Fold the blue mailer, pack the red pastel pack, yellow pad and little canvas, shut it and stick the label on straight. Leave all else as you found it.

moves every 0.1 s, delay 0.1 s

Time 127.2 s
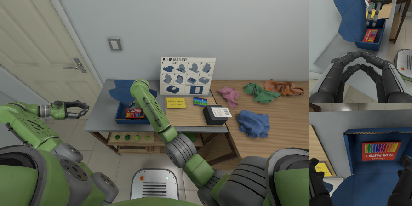C552 R488644350499597524400499500126t518401629i518598632m482597632r482403632e530612276 L400626335567557547535532412000t518508646i518495646m482494646r482506646e422602264

R554501498
R555501498
R556501498 Lr500497499
R555500498
R554500498
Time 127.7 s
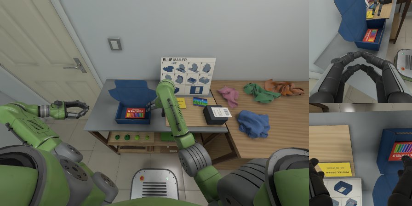C552 R514644349499597524400499500126t518401629i518598632m482597632r482403632e543615269 L400626335567557547535532412000t518508646i518495646m482494646r482506646e422602264

R548503507499501499500
R539507522497501499500
R529511536495500499500
R520514546495500500500
R514515550495500500500
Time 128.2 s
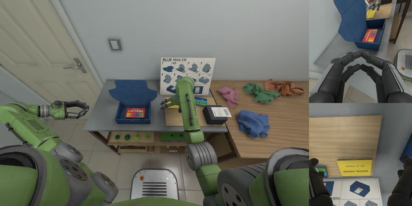C552 R539647358500598519400500500126t518401629i518598632m482597632r482403632e548615276 L400626335567557548536532412000t518508646i518495646m482494646r482507646e422602264

R513514549495500499500
R510509538497500499500
R505503517500500500500
hold
R499499498
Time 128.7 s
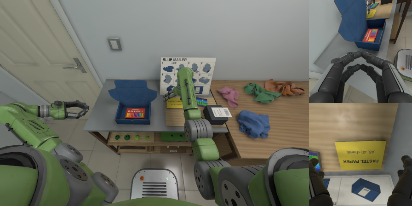C552 R544653378500599510400500500126t518401629i518598632m482597632r482403632e549608295 L400626335567557547536532412000t518508646i518495646m482494646r482507646e422602263

hold
R500504502499500500500t500505504i500494503m500494503r500506503
R501511506496500500500
R502516507494500500500t500506504i500494503m500495503r500505503
R502518505494501500500t500505504i500494504m500494504r500506504
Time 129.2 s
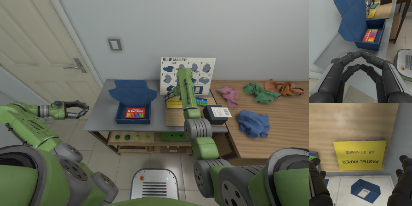C552 R544655379500600509400500500126t518405632i518593634m482593634r482407634e549608298 L400626335567557548535532412000t518508646i518495646m482494646r482507646e422602264

R502518502495501500500i500495504m500495504r500505504
R501517500497500500500t500503503m500496504r500504504
R501513499t500504503i500496503m500496503r500504503
R501507499499500500500t500504503i500496503m500494504r500506504
Rt500504503i500496503m500493504r500507504
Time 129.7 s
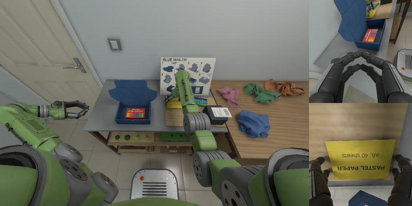C552 R544664381500600500400500500126t518411637i518587638m482587639r482413639e549607303 L400626335567557548535532412000t518508646i518495646m482494646r482507646e422602263

Rt500504503i500496503
Rt500504503i500495503m500499500r500505503
Rt500504503i500495503r500505503
Rt500504503i500499501r500499500
Rt500505502m500501499r500499499
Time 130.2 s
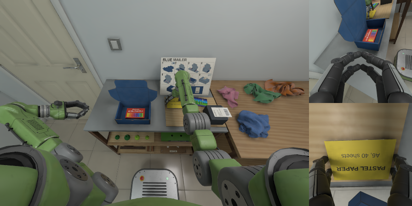C552 R545665381500600500400500500126t518418642i518582642m482583641r482419643e549607304 L400626335567557548535532412000t518508646i518495646m482494646r482507646e422602263

Rt500505502i500499500
Rt500503501i500491504m500495502r500509504
Rt500508503i500481507m500486506r500518507
R500498498t500514505i500472509m500478508r500526508
R501495498t500515505i500472509m500478508r500526508
R501484499504500500500
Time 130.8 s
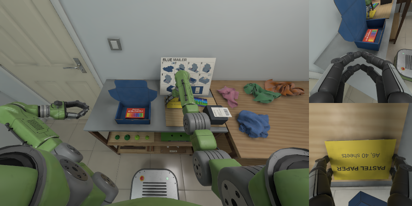C552 R545665381500600500400500500126t518421643i518581643m482581642r482421644e549607304 L400626335567557548535532412000t518508646i518495646m482494646r482507646e422602264

R501468499510500500500m500480507
R500457495514500500500
R499453491516500500500
R496463481513500500500
R493480464
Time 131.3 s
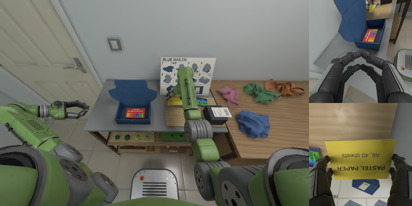C552 R544648380500598519400500500126t518421644i518581643m482581642r482421644e549609294 L400626335567557547535532412000t518508646i518495646m482494646r482507646e422601263

R490493453
R488498449498500501500
R484500451497500501500
R478500456497500500500e496503469
R467500469497500500500e493501483
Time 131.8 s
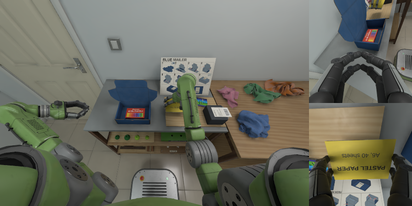C552 R538643357500597524400500500126t518421644i518581643m482581642r482421644e548613272 L400626335567557547535532412000t518508646i518495646m482494646r482507646e422602264

R456501486
R449501498
R447500502
R447499501
R448499500
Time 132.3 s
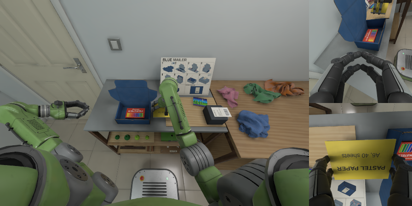C552 R515643350501598521400501501126t518421644i518581643m482581642r482421644e542612270 L400626335567557547535532412000t518508646i518495646m482494646r482507646e422602264

R448499500
R448499500
R448499501t500515505i500472508m500481506r500524507
R448499503
R448499505e469491517
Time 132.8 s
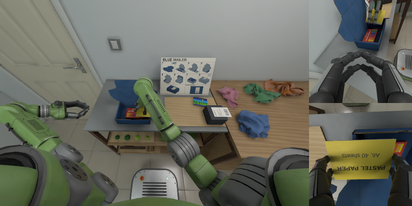C552 R487643350501598521400501501126t518421644i518581643m482581642r482421644e529607278 L400626335567557548535532412000t518508646i518495646m482494646r482507646e422602264

R449499508
R461498507
R481497503
hold
hold
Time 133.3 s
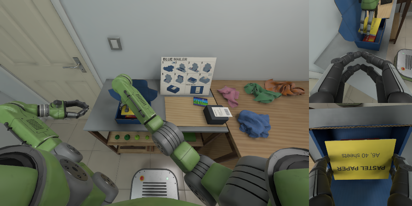C552 R465642353501598520400501501126t518421644i518580643m482581642r482421644e516600284 L401625335567557548536532412000t518508646i518495646m482494646r482507646e423601263

hold
hold
R501512501495500500500
R501525502490500500500
R502528502489500501500
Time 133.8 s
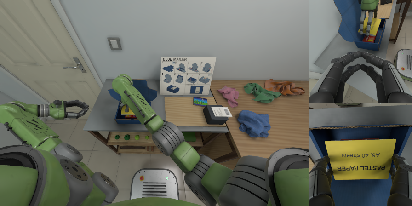C552 R465644353500598518400500500126t518421644i518580643m482581642r482421644e515601286 L400625335567557548535532412000t518508646i518495646m482494646r482507646e422601264

R502524501490500501500
R503520500493499501500
R501516499496500501500
R501514498497500500500
R501512499498500500500
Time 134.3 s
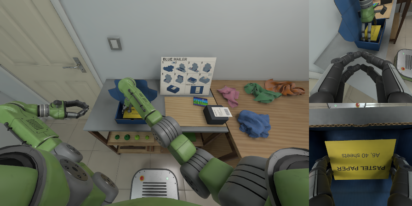C552 R465657353500600502400500500126t518421644i518580643m482581642r482421644e514600292 L400625335567557548535532412000t518508646i518495646m482494646r482507646e423601263

R502508499
hold
R501499499
hold
Rt500512504i500479507m500487505r500517506
Rt500504502i500493503m500496502r500506503
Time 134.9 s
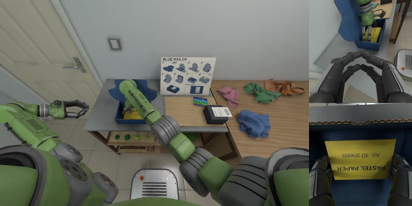C552 R465661353500600500400500500126t518421644i518580643m482581642r482421644e514601293 L400625335567557547535532412000t518508646i518495646m482494646r482507646e423601264

Rt500499500i500501500m500501500r500499500
Rt500499499i500501499m500501499r500499499
Rt500499499i500501499m500502499r500499499
Rt500498498i500502498m500502498r500498498
Rt500493496i500506496m500506496r500494496
Rt500494496r500494496
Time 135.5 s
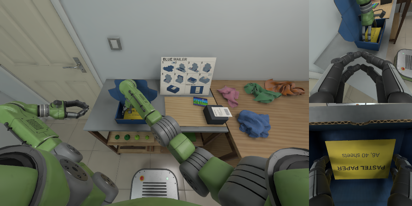C552 R465661353500600500400500500126t518418642i518583641m482584640r482418642e514601293 L400625335567557548535532412000t518508646i518495646m482494646r482507646e423601264

Rr500495497
Rt500498499i500501499m500501500
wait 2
R501497499
R501482498504500500500
R501466498508500500500
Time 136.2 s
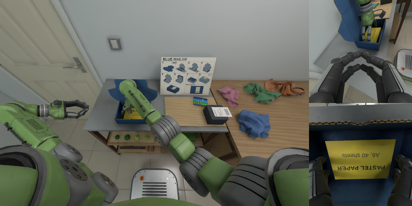C552 R465661353500600500400500500126t518412638i518588638m482588638r482413638e514601293 L400625335567557547535532412000t518508646i518495646m482494646r482507646e423601264

R501458497512500500500
R501461497514500500500
R501476497510500499500
R501491499
R501499500500500500500
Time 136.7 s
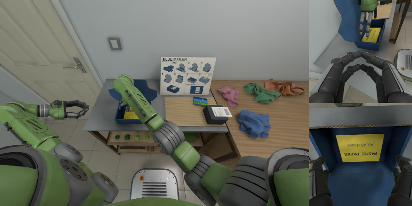C552 R465643354500598520400500500126t518412638i518588638m482588638r482413638e516600285 L400625335567557548535532412000t518508646i518495646m482494646r482507646e422601264

R501500500
hold
hold
hold
R501499498
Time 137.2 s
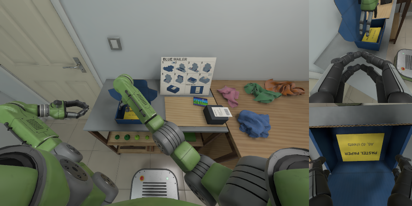C552 R466643353500598520400500500126t518412638i518588638m482588638r482413638e516600285 L400625335567557547535532412000t518508646i518495646m482494646r482507646e423601263

R501499498
hold
hold
hold
R523499493t500507504i500495503m500494504r500506504
R545499489
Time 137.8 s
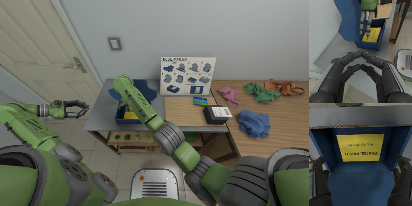C552 R466643353500598520400500500126t518412638i518588638m482588638r482413638e516600285 L400625335567557547535532412000t518508646i518495646m482494646r482507646e423601264

R556500489t500506504i500496503m500494504r500506504
R556499492i500497503m500496503r500504502 Lr500496498
R556500495i500497502
R555500498t500501500i500496501m500495502r500505502
R555500498t500506502i500491504m500489504r500510504 Lr500496499
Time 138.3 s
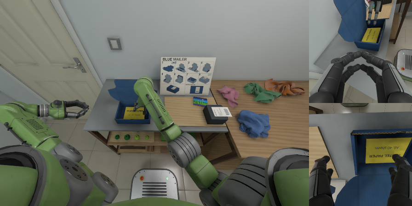C552 R492643350499598520400499500126t518419643i518582642m482581643r482420643e532607276 L400625335567557547535532412000t518508646i518495646m482494646r482506646e422601264

R556500498t500501500i500498501m500497501r500501500
R556500498t500504502i500493503m500495502r500505502
R557499498t500497499i500503499m500506498r500494498
R556499498
R555499500
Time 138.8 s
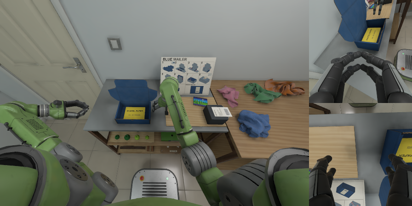C552 R521643349499598520400499500126t518423645i518575645m482575646r482425645e544610269 L400625335567557547535532412000t518508646i518495646m482494646r482506646e422601264

R554498507501502499500
R551497514502504500500m500501499
R549495520502505500500
R549494524502505500500 Lr500497498
R549494525503505500500
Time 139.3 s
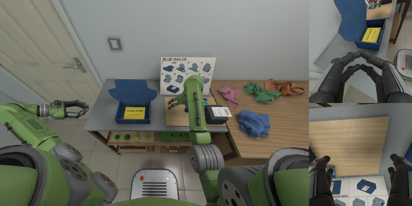C552 R546642354499598521400498503126t518420643i518579643m482580644r482420644e552610271 L400625335567557548535532412000t518508646i518495646m482494646r482506646e422601264

R548494525504505501500
R548493525504505501500
R548493525504506501500
R548494525504506500500
R547495525503505500500
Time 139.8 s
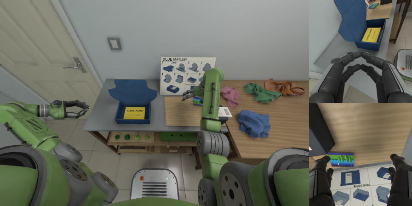C552 R571639368499597526401495512126t518420643i518579643m482580643r482420643e560607283 L400625335567557548535532412000t518508646i518495646m482494646r482507646e422601264

R544501524500505500500
R538511522497505500500
R523527514491503500500
R508536505486501500500
R500525500490500499500
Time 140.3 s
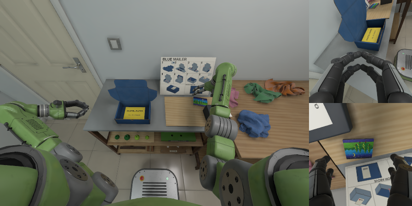C552 R594644381499598520402495521126t518420643i518579643m482580643r482420643e570601297 L400625335567557548535532412000t518508646i518495646m482494646r482507646e422601264

R498508499
hold
hold
hold
R501500500
